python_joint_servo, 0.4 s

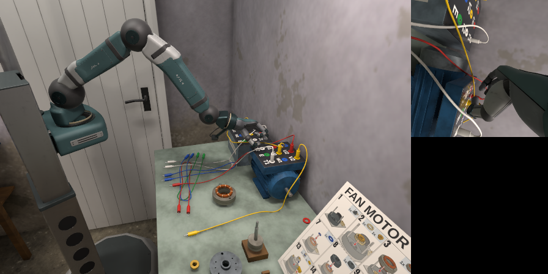R joints 43 51 96 -36 -65, 565 -510 184, 10 -85 -52, 99 6 10, 12, tips 21 27 107, 17 65 108, 6 43 76. Torso joints 754. Base. Camera -112 -968 657, 56 67 -49, 75 -66 -3
arm.servo_j([0.757, 0.888, 1.682, -0.632, -1.137])
arm.gripper.move(0.012)
arm.move_thumb(0.021, 0.027, 0.107)
arm.move_index(0.017, 0.065, 0.108)
arm.move_middle(0.006, 0.043, 0.076)
torso.move(0.754)
base.move(0.000, 0.000, 0.000)

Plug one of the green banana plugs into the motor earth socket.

arm.servo_j([0.715, 0.754, 1.889, -0.553, -0.860])
arm.gripper.move(0.009)
arm.move_thumb(0.018, 0.030, 0.106)
arm.move_index(0.017, 0.064, 0.108)
arm.move_middle(0.006, 0.043, 0.075)
